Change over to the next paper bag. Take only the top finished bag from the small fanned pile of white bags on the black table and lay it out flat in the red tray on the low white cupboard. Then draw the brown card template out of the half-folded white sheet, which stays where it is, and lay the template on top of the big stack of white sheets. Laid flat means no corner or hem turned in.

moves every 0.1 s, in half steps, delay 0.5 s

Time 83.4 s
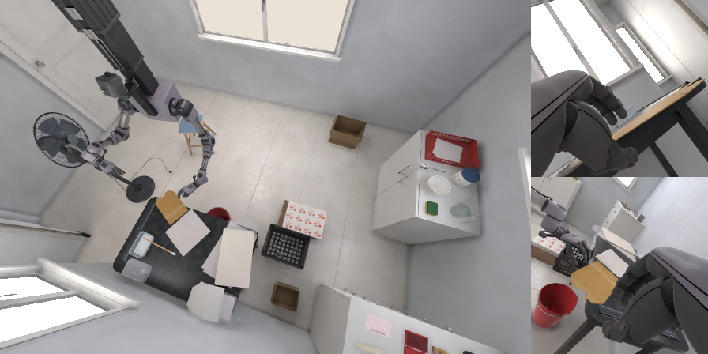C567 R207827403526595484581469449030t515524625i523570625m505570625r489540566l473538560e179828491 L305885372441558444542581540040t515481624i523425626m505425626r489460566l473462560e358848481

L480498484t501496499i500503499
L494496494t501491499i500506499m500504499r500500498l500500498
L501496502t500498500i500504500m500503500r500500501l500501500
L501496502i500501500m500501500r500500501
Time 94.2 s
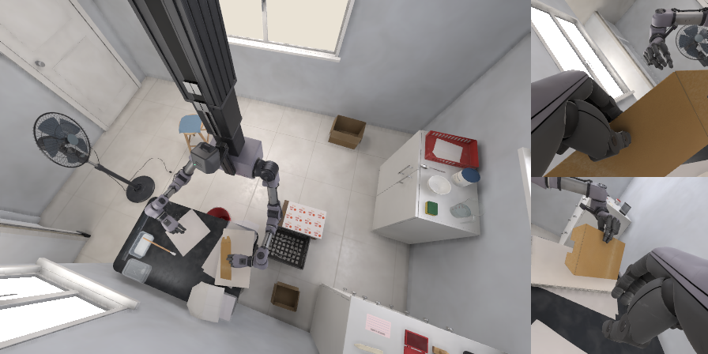C567 R344827299523595480572469438030t515524625i523570625m505570625r489540566l473538560e329828390 L424843255423564506564577495000t515460623i521448625m505450625r488457556l472460551e498838326

L536534496
L534536498
L531536497502500499500
L525536498501500497500
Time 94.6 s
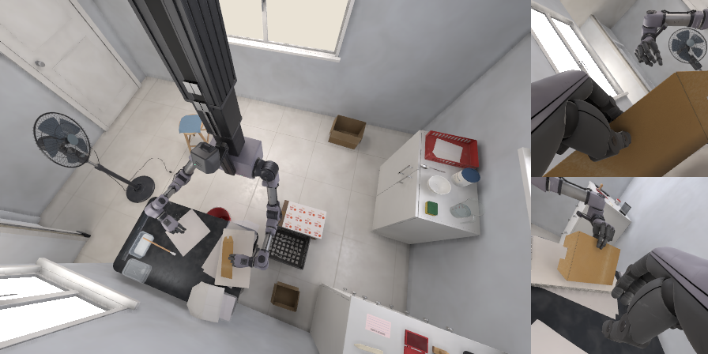C567 R344827299523595480572469438030t515524625i523570625m505570625r489540566l473538560e329828390 L426852256423563508563577493000t515460623i521448625m505450625r488457556l472460551e497837325

L522538498
L518534498500500496500
L515530498500500493500
L511524498t501487495
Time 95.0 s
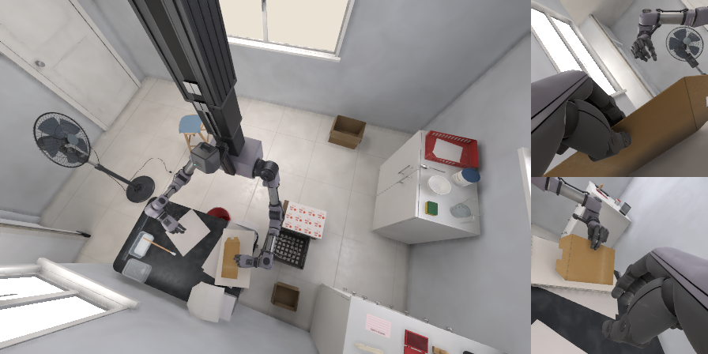C567 R344827299524595480572469438030t515524625i523570625m505570625r489540566l473538560e329828390 L433859255423564508563577493000t515461624i521449625m505450625r488457556l472460551e501836324

L507520500498500494500
L504512500
hold
hold
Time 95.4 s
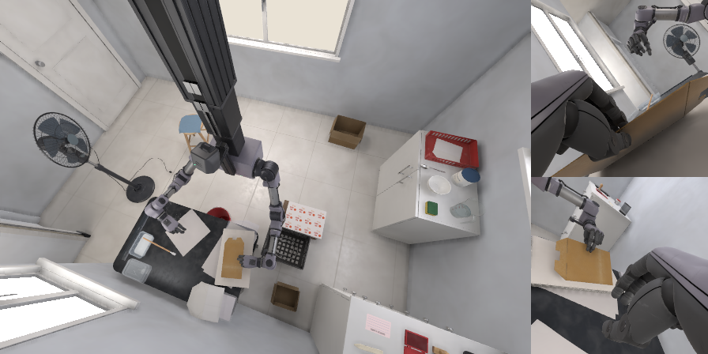C567 R344827299524595480572469438030t515524625i523570625m505570625r489540566l473538560e329828390 L437866255425565508565576493000t515462624i521449624m505450625r488457556l472460551e502835323

hold
L501504502499500491500t501493498i500503499m500504498
L501508502500500486500t500501500i500501500m500501500
L500510500499500484500i500499500m500499500
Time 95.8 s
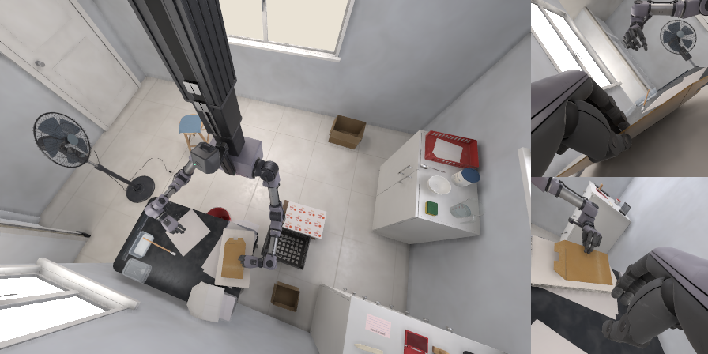C567 R344827299523595480572469438030t515524625i523570625m505570625r489540566l473538560e329828390 L439870255426567508567574493000t514463624i521449624m505449625r488457556l472460551e502835322

L500508500498500482500m500501500
L500506500498500482500m500500499
L500506500498500482500
L500508500497500481500t500499499i500498499m500499499
L500506500497500481500t500497499r500500501l500500501
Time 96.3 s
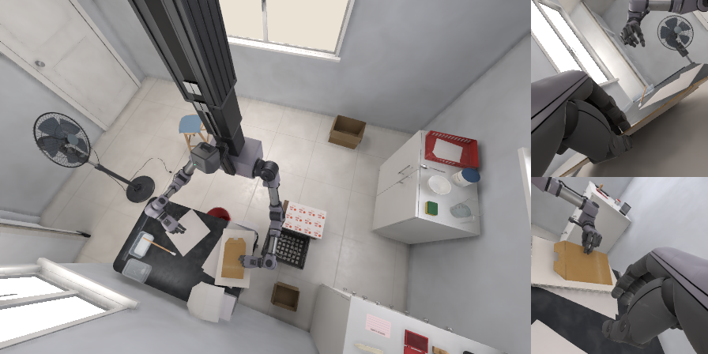C567 R344827299524595480572469438030t515524625i523570625m505570625r489540566l473538560e329828390 L439871255430571508571570493004t515466624i521448625m505448625r488457556l472460551e502835323

L503504501498500482500t501500499i501494499m500496499r500501502l500501502
L504502500499500484500t501498499m500496499r500502504l500502504
L507502500499500484500t501502499i501491500m500492499r500501505l500501504
L511502498499500487500t501507499i501492501m500489499r500501505l500501505
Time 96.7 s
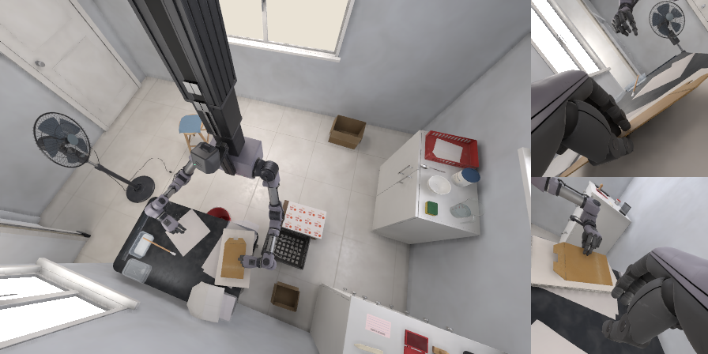C567 R344827299524595480572469438030t515524625i523570625m505570625r489540566l473538560e329828390 L440872254439579506578562492009t514469625i521445625m505444626r488457556l472460551e501836324

L519502497499500491500t501512500i501490501m500487500r500501505l500501504
L531500497t500509501m500493501r500501504l500501503
L537496498m500498501r500501503
L537494498t499500500l500500501
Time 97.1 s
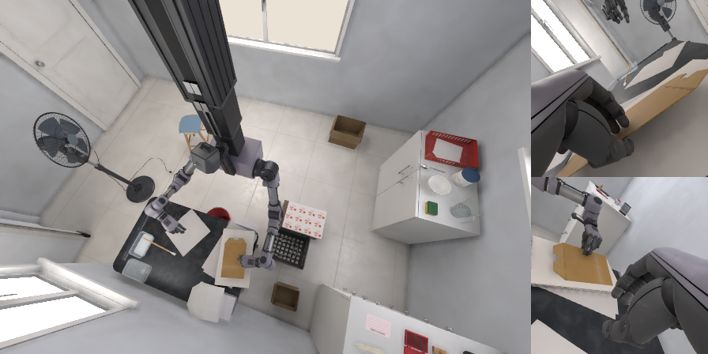C567 R344827299524595480572469438030t515524625i523570625m505570625r489540566l473538560e329828390 L441874254449586506585552491015t515470624i522440624m505439625r488459559l473461554e500837325

L534494498t500498500
L529494498t500497500m500501500
L519496500
hold
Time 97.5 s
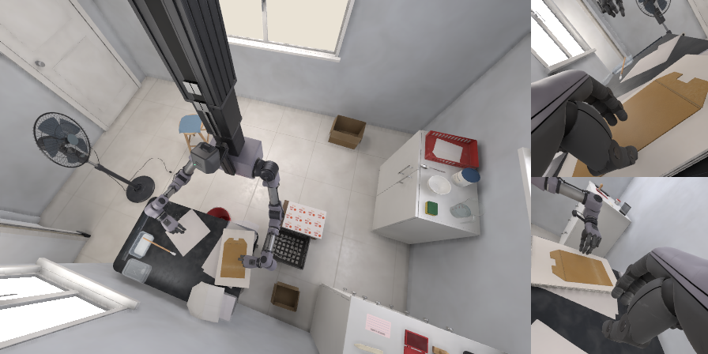C567 R344827299523595480572469438030t515524625i523570625m505570625r489540566l473538560e329828390 L446874254453588505588547491037t515480624i523429625m505427625r489460565l473462558e501837325

hold
hold
hold
hold
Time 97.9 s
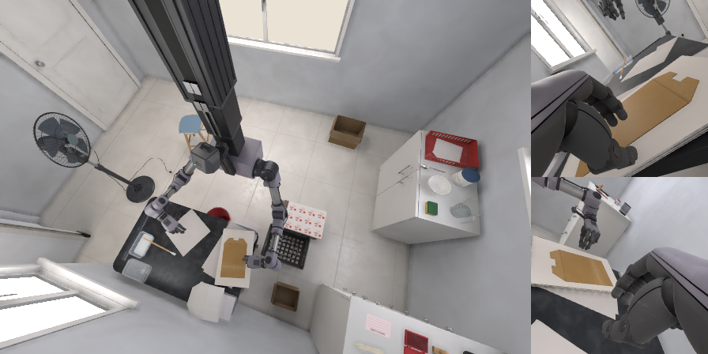C567 R344827299524595480572469438030t515524625i523570625m505570625r489540566l473538560e329828390 L452872254453588505588547491035t515479624i523429625m505428625r489460566l473462559e507836325

Rt500497500i500503500m500503500 L511470498
Rt500498500i500501500m500501500 L522442498t500501500i500499500m500499500
Rt500495500i500504500m500504500 L531426497
Rt500499500i500501500m500501500 L532428501501496497500t500502500i500498500m500498500
Rt500496500i500504500m500504500 L530424507500492496500t500504500i500496500m500496500
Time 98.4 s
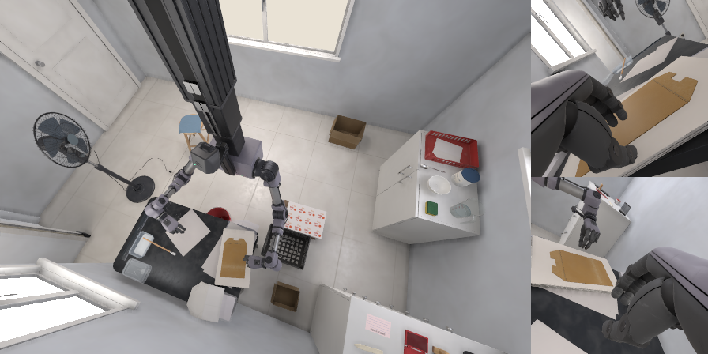C567 R344827299524595480572469438030t515524625i523570625m505570625r489540566l473538560e329828390 L453872254453588505588547491034t515478624i523429625m505429625r489460566l473462559e507836325

Rt500499500i500501500m500501500 L531422511500488493500t500502500i500498500m500498500
Rt500496500i500504500m500504500 L532424513500488493500t500504500i500496500m500496500
Rt500499500i500501500m500501500 L532422513502488492500t500501500i500499500m500499500
Rt500496500i500504500m500504500 L532422513502488492500t500505500i500496500m500496500
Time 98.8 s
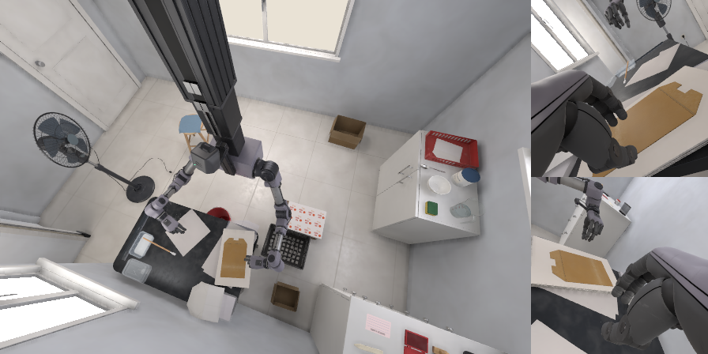C567 R344827299524595480572469438036t515521625i523572625m505572625r489540566l473538560e329828390 L457861253454588505588547491036t515478624i523428625m505428625r489460566l473462559e513834325

Rt500499500i500501500m500501500 L530420514499486491500t500501500i500499500m500499500
Rt500496500i500504500m500504500 L530424514499486491500t500504500i500496500m500496500
Rt500494500i501506500m500506500 L528426515500488493500t500506500i501494500m500494500
Rt500490500i501509500m500509500 L520454509502492496500t500509500i501491500m500491500
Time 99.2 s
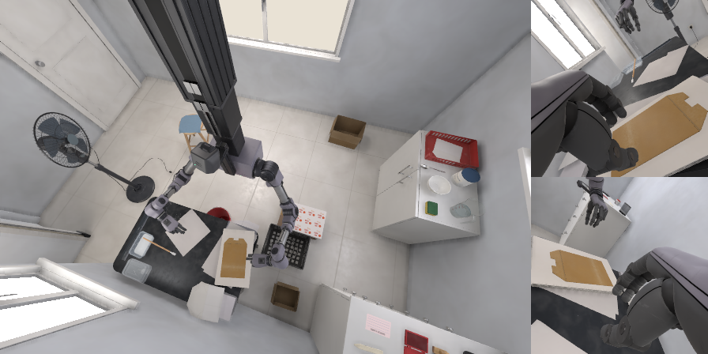C567 R344827299524595480572469438042t515518625i523575625m505575625r489540566l473538560e329828390 L464845255458591501591542498043t515482624i523424625m505424625r489460566l473462559e525830327

L507482503
hold
Li500499500
hold
